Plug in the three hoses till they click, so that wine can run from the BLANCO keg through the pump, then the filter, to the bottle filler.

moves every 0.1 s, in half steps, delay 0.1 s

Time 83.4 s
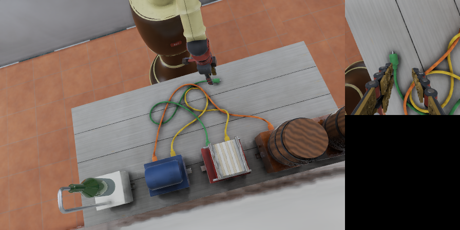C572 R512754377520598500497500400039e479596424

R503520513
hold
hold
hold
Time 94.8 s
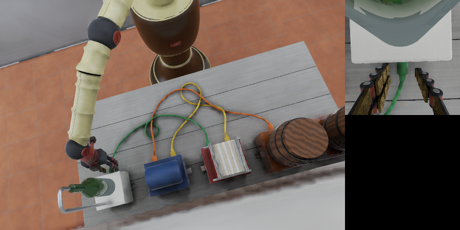C572 R388757270505598481403500475050e419651375

R492432543
R488424560
R482420575
R480422585
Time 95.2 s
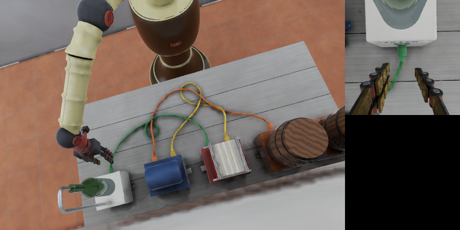C572 R385743281504598481403499475050e419632383

R480430588
R483440582
R485452570
R488464552
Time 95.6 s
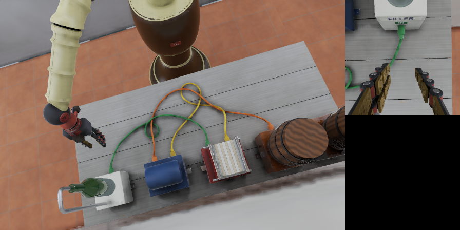C572 R382730297504598480403499475050e419615395

R493478535
R496490517
R501498507
hold
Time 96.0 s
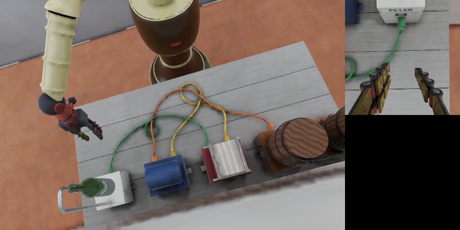C572 R380727301505598481403500475050e418611398

hold
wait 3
R500498503
hold
hold
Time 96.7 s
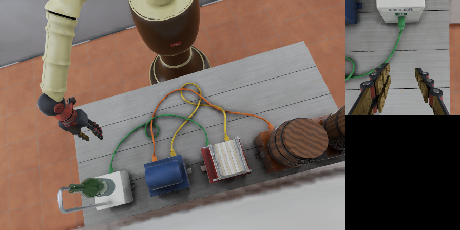C572 R380727301505598482403500475050e418611398

R503498503
hold
hold
hold
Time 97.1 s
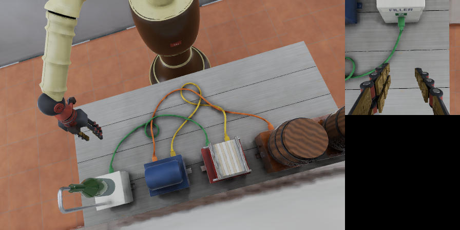C572 R380727301505598482403500475050e418611398

hold
hold
hold
hold
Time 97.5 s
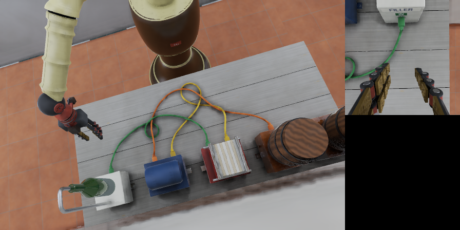C572 R380727301505598482403500475050e418611398

done
